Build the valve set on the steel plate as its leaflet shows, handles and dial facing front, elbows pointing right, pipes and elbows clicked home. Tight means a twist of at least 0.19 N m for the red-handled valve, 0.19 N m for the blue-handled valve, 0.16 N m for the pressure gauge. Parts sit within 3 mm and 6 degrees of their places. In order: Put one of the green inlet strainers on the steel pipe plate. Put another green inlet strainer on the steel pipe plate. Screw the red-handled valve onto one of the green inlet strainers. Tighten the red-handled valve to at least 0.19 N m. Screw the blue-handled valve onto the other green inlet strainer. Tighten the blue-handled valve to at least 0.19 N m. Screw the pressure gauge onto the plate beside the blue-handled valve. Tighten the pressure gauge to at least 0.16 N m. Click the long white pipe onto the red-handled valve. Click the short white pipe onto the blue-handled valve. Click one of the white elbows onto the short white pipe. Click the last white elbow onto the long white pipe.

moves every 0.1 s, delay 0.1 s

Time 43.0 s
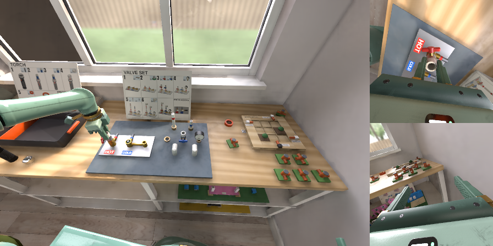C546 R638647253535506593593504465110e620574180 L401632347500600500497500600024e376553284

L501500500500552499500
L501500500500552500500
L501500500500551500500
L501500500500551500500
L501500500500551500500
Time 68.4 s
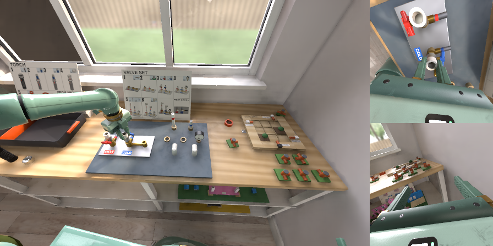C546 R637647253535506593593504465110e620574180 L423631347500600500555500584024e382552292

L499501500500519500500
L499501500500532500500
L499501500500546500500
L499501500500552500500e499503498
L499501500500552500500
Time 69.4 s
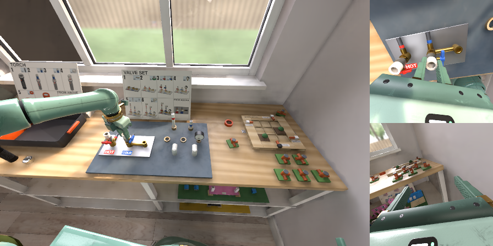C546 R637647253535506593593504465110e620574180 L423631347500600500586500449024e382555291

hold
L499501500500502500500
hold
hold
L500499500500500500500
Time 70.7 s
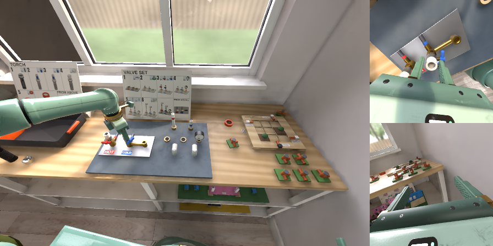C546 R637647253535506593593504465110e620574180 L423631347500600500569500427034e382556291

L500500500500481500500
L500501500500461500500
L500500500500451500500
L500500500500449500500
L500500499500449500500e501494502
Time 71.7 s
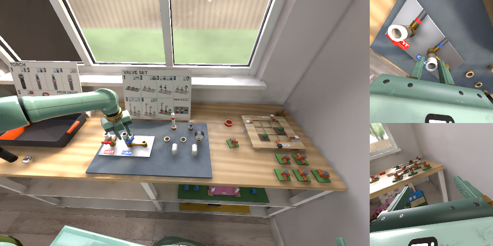C546 R638647253535506593593504465110e620574180 L423632347500600500573500569034e382553292

L500499500500449500500e502494503
L500500500499449500500
L500500500499449500500
L500500500500448500500
L500499500500448500500
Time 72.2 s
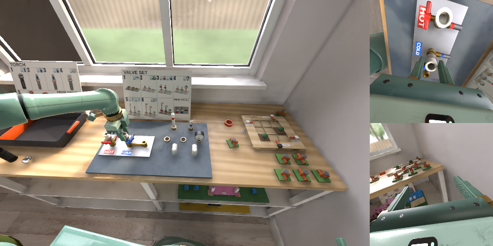C546 R637647253535506593593504465110e620574180 L423632347500600500493500600034e383551293

L500499499500449500500e500494500
L500500499500449500500
L500500500500448500500
L500500500500449500500
L500499500500449500500e501493501
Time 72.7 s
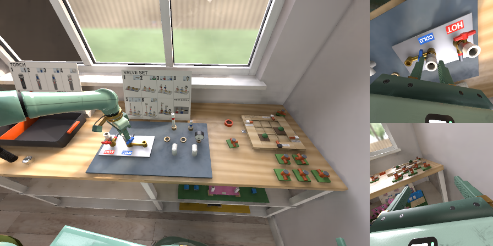C546 R638647253535506593593504465110e620574180 L423632347500600500413500550034e383549293

L500499500500449500500
L500500500500448500500
L500500500500448499500
L500499499500450499500e502493502
L500499499500466500500
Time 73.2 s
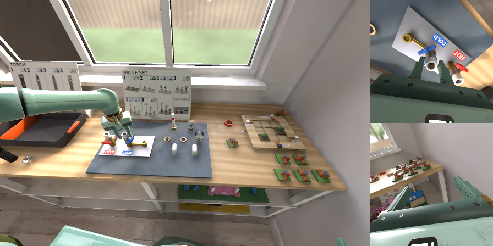C546 R637647253535506593593504465110e620574180 L423632347500600500410500455034e384547294

L500499500500487500500
hold
L500500500500500500480
hold
hold
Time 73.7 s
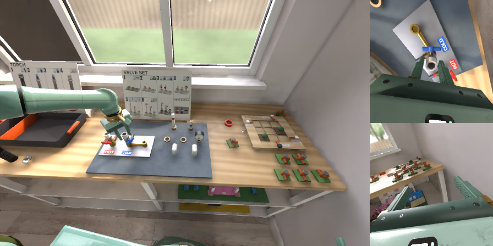C546 R638647253535506593593504465110e620574180 L423632347500600500428500430029e385545295

hold
L500500499500502500500
L500500500500518500500
L500500500500538500500
L500500499500549500500
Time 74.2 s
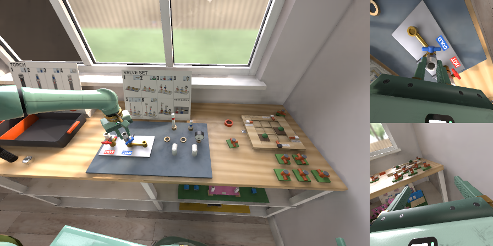C546 R638647253535506593593504465110e620574180 L423632347500600500411500454024e384546294

L500500499500551500500
L500500499500551500500
L500500499500551500500
L500500499500552500500e499502499
L500500500500551500500
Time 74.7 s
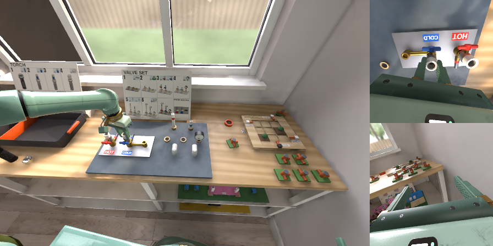C546 R637647253535506593593504465110e620574180 L423632347500600500412500548024e383549293

L499500500500551500500
L499500500501552500500
L499500500501551500500
L499500500500552500500e499502499
L499500500500551500500
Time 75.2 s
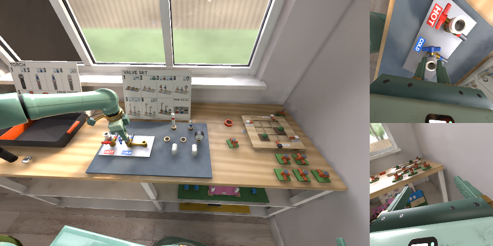C546 R637647253535506593593504465110e620574180 L423632347500600500481500598024e383551293

L499500500501551500500
L499500500501551500500
L499500500500551500500
L499500500500551500500e499503498
L499500500500552499500
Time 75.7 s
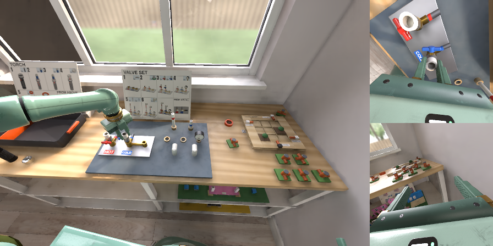C546 R637647253535506593593504465110e620574180 L423632347500600500578500563024e382553292

L499500500500552499500
L499500500500551500500e499501499
L499500500500551500500
L500500500500551499500
L500500500500552499500
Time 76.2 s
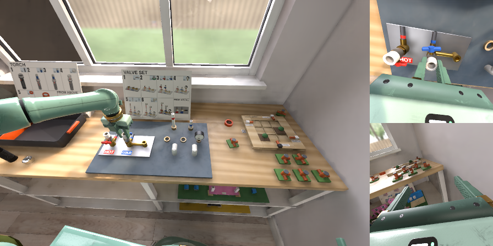C546 R637647253535506593593504465110e620574180 L423632347500600500596500471024e382555291

L500500500500550499500
L500500500500534499500
L500500500500513499500
hold
hold
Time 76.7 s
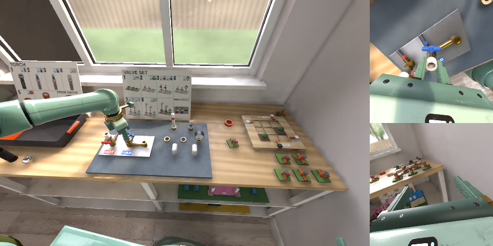C546 R637647253535506593593504465110e620574180 L423632347499600500569500428024e382557291

L500500500500500499510
hold
hold
hold
L500499500500492500500
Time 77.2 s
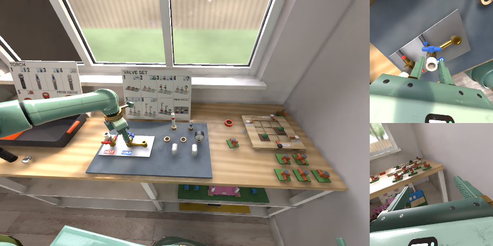C546 R637647253535506593593504465110e620574180 L423632347500600500569500428034e382557291

L500500500500472500500e501495502
L500500500500455500500
L500499500500450500500
L500499500500449500500
L500499500500448500500
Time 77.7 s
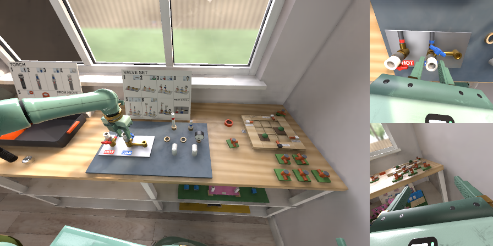C546 R637647253535506593593504465110e620574180 L423632347500600500600500497034e382555291

L500500500500449500500
L500500499499449500500e502494503
L500500499499448500500
L501499500500448500500
L500499500500449500500
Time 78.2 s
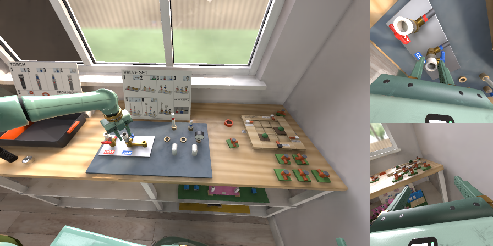C546 R637647253535506593593504465110e620574180 L423632347500600500558500582034e382553292

L500499500500449500500
L500500500499448500500e501494501
L500500500499448500500
L500499500500449500500
L500500499500449500500
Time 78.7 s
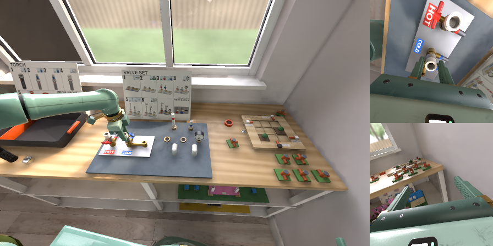C546 R638647253535506593593504465110e620574180 L423632347500600500473500596034e383551293

L500500499500449500500
L500500500499449500500e503493504
L500499500499448500500
L500499500500448500500
L500500499500449500500
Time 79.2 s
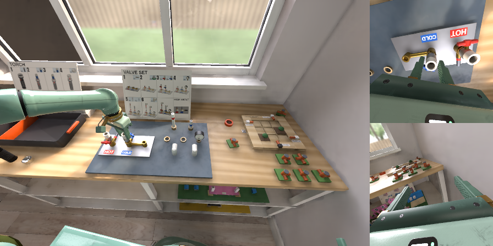C546 R637646253535506593593504465110e620574180 L423631347500600500402500522034e383548293

L500499500500449500500
L500499500500448500500
L500500500500448500500e503494503
L500500500500457500500
L500499500500477500500
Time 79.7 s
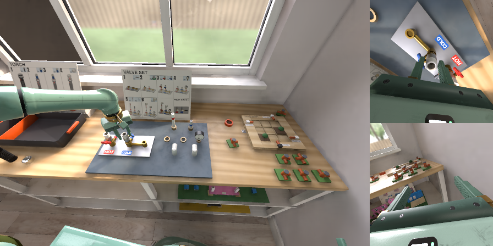C546 R637646253535506593593504465110e620574180 L423632347500600500420500440034e384546294

hold
hold
L500500499500500500480
hold
hold
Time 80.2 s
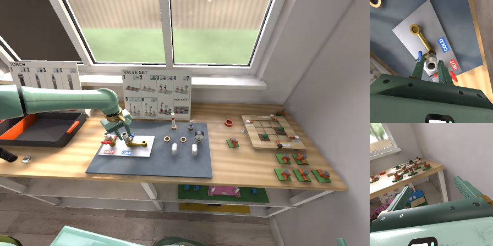C546 R637646253535506593593504465110e620574180 L423631347500600500428500430024e385545295

hold
L500500500500508500500
L500500500500528500500
L500500500500545500500
L500500500500551500500
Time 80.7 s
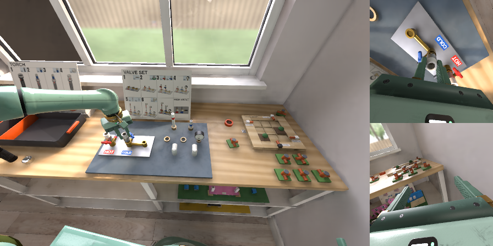C546 R637646253535506593593504465110e620574180 L423631347500600500411500454024e384546294

L500500500500552500500e500503500
L500500500500552500500
L500500500500551500500
L500500500500552500500
L500500500500552500500
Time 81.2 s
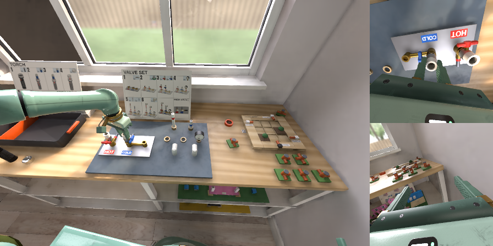C546 R637646253535506593593504465110e620574180 L423632347500600500412500548024e383548293

L500500500500551500500
L500500500500551500500e500501500
L500500500500551500500
L500500500500551500500
L500500500500552500500
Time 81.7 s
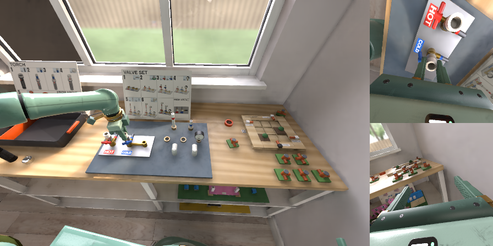C546 R637646253535506593593504465110e620574180 L423632347500600500501500600024e383551293

L500500500500551500500
L500500500500552500500
L500500500500551500500e499502498
L500500500500551500500
L500500500500552500500
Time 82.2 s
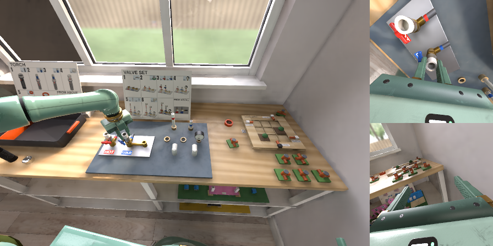C546 R638647253535506593593504465110e620574180 L423632347500600500578500563024e382553292

L500500500500552500500
L500500500500552500500
L500500500500551500500e499501499
L500500500500551500500
L500500500500551500500
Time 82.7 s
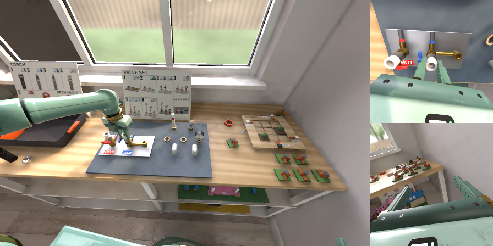C546 R637647253535506593593504465110e620574180 L423632347500600500596500470024e382555292

L500500500500544499500
L500500500500524500500
hold
hold
L500500500500500500510
